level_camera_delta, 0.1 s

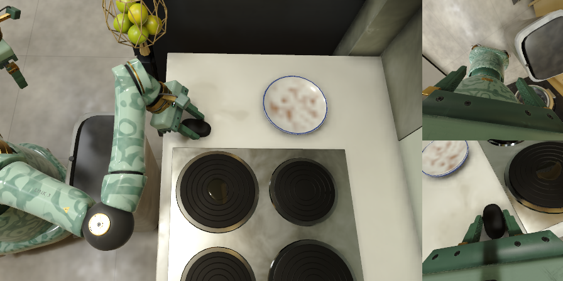R -10 785 333, 63 77 -15, -21 -2 -98, 46. L -507 804 495, -9 99 -9, 71 0 -71, 110. Camera 806, 3 94 35, 100 -3 0

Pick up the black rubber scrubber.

R499500500500500500490 L500500500
